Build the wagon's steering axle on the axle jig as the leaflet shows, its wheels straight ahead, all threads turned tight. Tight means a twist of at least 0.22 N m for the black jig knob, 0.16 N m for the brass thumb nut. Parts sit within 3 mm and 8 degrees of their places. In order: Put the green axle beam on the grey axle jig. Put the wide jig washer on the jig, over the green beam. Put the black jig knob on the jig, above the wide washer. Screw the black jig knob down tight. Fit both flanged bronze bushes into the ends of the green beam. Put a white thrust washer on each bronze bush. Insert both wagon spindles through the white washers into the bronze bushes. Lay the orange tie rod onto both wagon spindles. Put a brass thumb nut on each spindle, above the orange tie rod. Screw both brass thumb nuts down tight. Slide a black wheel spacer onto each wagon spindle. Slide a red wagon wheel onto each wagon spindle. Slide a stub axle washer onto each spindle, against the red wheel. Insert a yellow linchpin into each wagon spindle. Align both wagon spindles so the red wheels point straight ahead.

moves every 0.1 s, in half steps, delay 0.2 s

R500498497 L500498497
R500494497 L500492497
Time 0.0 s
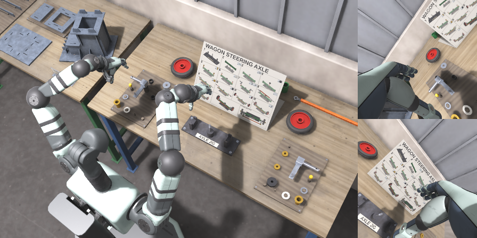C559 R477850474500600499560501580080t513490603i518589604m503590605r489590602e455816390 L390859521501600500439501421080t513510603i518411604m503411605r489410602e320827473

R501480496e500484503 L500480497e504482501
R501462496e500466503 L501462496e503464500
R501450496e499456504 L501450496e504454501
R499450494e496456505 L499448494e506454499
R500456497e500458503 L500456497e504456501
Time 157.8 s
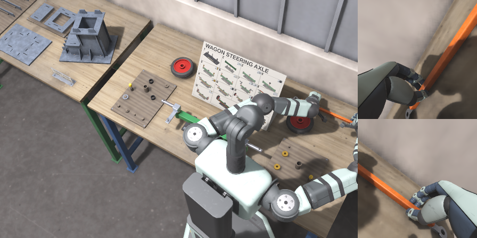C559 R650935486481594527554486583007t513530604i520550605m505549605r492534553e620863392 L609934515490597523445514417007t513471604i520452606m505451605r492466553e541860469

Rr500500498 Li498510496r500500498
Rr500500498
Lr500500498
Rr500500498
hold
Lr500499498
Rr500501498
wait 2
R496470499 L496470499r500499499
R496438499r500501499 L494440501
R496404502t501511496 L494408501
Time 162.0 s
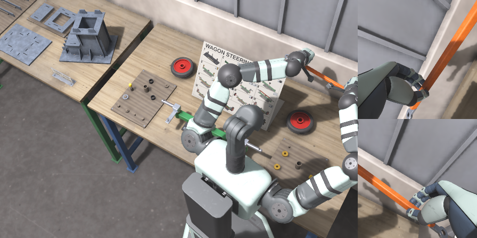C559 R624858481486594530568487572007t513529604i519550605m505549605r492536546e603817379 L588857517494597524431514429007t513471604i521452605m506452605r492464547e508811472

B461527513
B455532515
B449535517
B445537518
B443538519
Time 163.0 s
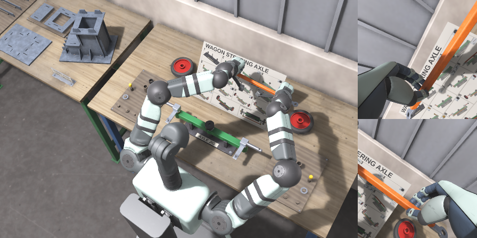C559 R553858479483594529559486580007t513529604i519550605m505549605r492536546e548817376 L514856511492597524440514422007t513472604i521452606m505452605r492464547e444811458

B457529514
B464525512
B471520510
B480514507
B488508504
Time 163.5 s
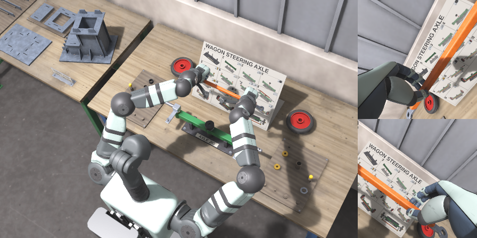C559 R521857476482594528555486583007t513529604i519550605m505549605r492536546e520817372 L480856505491597523444514419007t513472604i521452606m505452605r492463547e412811448

hold
hold
hold
hold
hold
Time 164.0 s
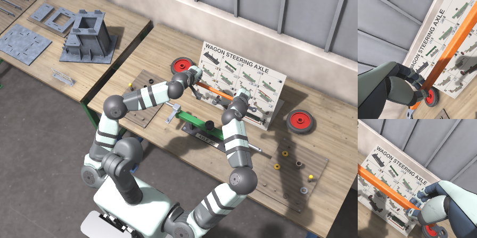C559 R516858475481594527554486583007t513529604i519550605m505549605r492536546e513817371 L474857504491597523445514418007t513472604i521452606m505452605r492463547e404812446

hold
R495496496
hold
hold
hold
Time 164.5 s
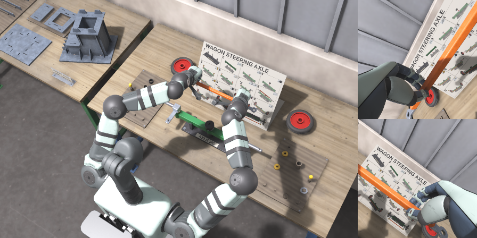C559 R516858475482594528554486583007t513529604i519550605m505549605r492536546e514817371 L474856504491597523445514418007t513472604i521452606m505452605r492463547e404811446

R481516476 L481516476
R463534454 L463534454499500502500
R451546437499500502500 L451546440
R447552432 L448552434
R449560433497500503500 L448560434499500502500
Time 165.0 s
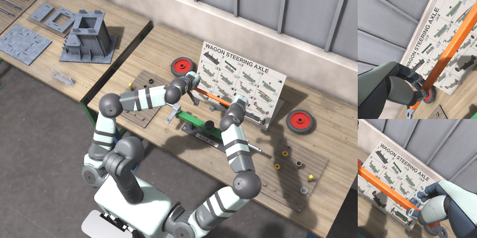C559 R512863469482594528554486583007t513529604i519550605m505549605r492536546e515817367 L470862498490597523444513418007t513472604i521452606m505452605r492463547e400810446

R451564437 L450564438496500502500
R456572443 L455572445
R462578451499500502500 L461578453
R472580464e521528509 L471580463499502502500
R482578475e519530521 L481578476e524526525
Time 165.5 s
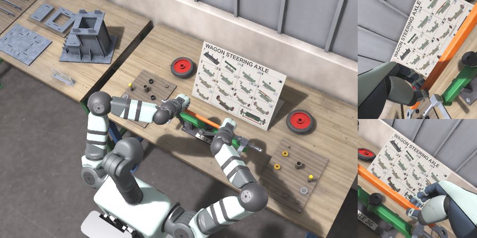C559 R500881453480594527554488583007t513529604i519550605m505549605r492536546e520820358 L459879482490597522444512418007t513472604i521452606m505452605r492463547e390808449

R490566487e514526521 L489566488499500502500
R497550495e509522520 L494552495
R497526497e506514512 L497526497
Re502506507
R497496497500502500500
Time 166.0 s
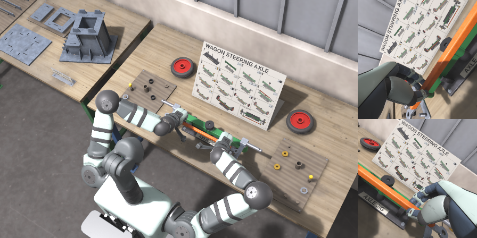C559 R497898449480594526554489583007t513529604i519550605m505549605r492536546e524826361 L456897478489597521444511418007t513472604i521452606m505452605r492463547e395813453

hold
R498496499
hold
hold
R498496499 L498498499
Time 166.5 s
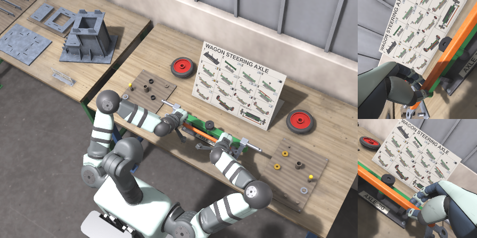C559 R497899449480594526555489583007t513529604i519550605m505549605r492536546e525827362 L456897478489597521444511418007t513472604i521452606m505452605r492463547e396814454

R498496499 L500498500
hold
L500498500
R498496499
hold
R498498499t502514495i500494497 L497500497
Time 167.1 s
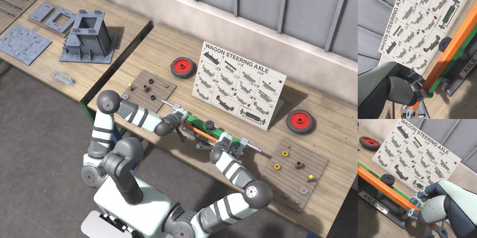C559 R497898449480594526555489583007t513529604i519550605m505549605r492536546e525827362 L456897479489597521444511418007t513472604i521452606m505452605r492463547e396814454

R497504497500498497500 L494508495501500498500
R495510496502498494500 L492516494501498496500
R494512495502498494500 L492516494502498494500
R495508496 L493512497
L494504498501500498500
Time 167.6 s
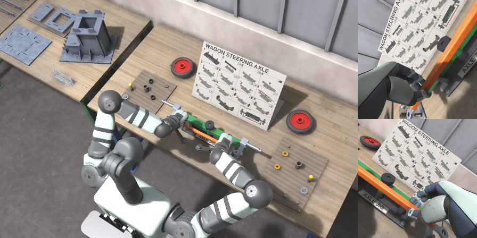C559 R497900449482595527554487583007t513529604i520550604m505549605r492536546e525827363 L456900478491597521445513418007t513472604i521452606m505452605r492463547e397815454

hold
R497498497
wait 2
R497498500 L497500500
R494500501501500498500 L496500502
R494500501 L493502502
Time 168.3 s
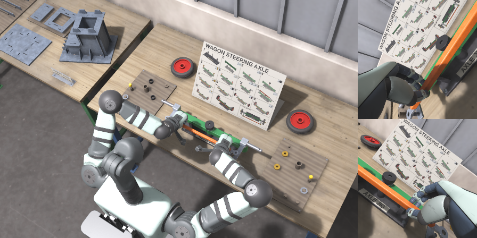C559 R497901449482595527554487583007t513529604i520550604m506549605r492536546e525827364 L455901478492597522445514418007t513472604i521452606m505452605r492463547e398815454

R494500501 L494504501498500499500
R496500499498500499500 L496506499t502482493m499507497
R498500499 L498506499500500497500
R498500499500500497500 L498504499
L497502497
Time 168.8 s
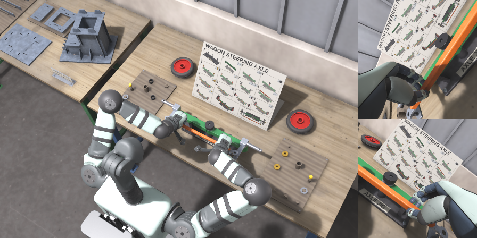C559 R496902449483595526553486583007t513529604i520550604m506549605r492536546e524827365 L455902478492597522445514418007t513472604i521452606m505452605r492463547e397816455

L497500497498500499500
hold
hold
hold
R497498497
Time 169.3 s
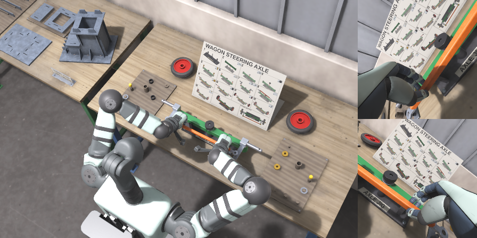C559 R496903449484595526553486584007t513529604i520550604m506549605r492536546e524827366 L455903478494598521445514418007t513471604i521452606m505451605r492463547e397817456

R495504496502502501500 L497500497502502501500
R494508495502502504500 L496500499503502503500
L497500497
L497498497502500501500
R500498497
hold
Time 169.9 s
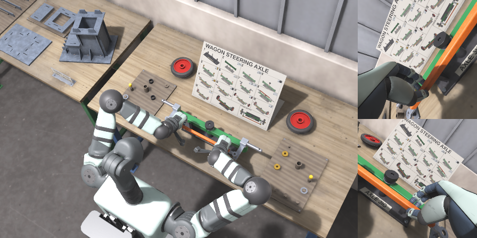C559 R495904449483595527554486583007t513529604i520550604m505549605r492536546e524828366 L455904478492597522444514418007t513471604i521452606m505451605r492463547e398817456

hold
R498500499 L498498499
R500500500502500501500 L498498499502500501500
R503502500 L500500497
R503502500502500501500 L501500498500498503500
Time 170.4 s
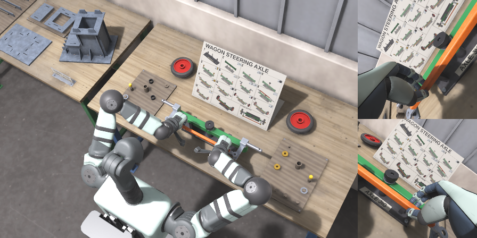C559 R496904449483595527554486583007t513529604i520550604m505549605r492536546e525828366 L455904478492597523444514418007t513471604i521452606m505451605r492463547e398816456

R500504497502500501500 L500500497500498503500
R497504497503500503500 L498500499503500503500
R497504497i499495499
R497502497 L497498497502500501500
hold
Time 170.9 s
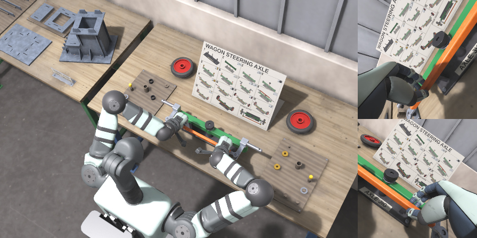C559 R496906449481594529554486583007t513529604i520550604m506549605r492536546e526830365 L455904478490597524444514418007t513471604i521452606m505451605r492463547e400817455

hold
R498498499
Lt501483493i497510496
hold
R500498497 L498500499
R500502497 L498504499
R498504499 L497506500
